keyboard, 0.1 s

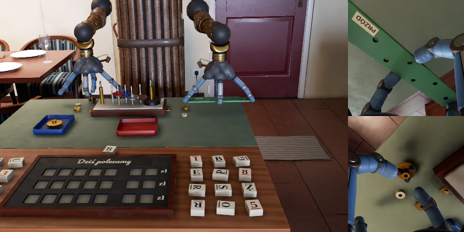R -393 536 1621, 0 100 0, -3 0 -100, 43, tips 0 -31 163, 144 0 159, 0 31 163, -141 0 162. L 172 533 1464, 0 100 0, 5 0 100, 35, tips 0 30 163, 139 0 164, 0 -25 163, -137 0 164. Base. Camera 1337, -1 37 93, 100 3 0

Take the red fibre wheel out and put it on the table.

R> d1 r3 s1 x3 thumb 0 3 0 middle 0 -3 -1 ring -1 0 -1 L> x15
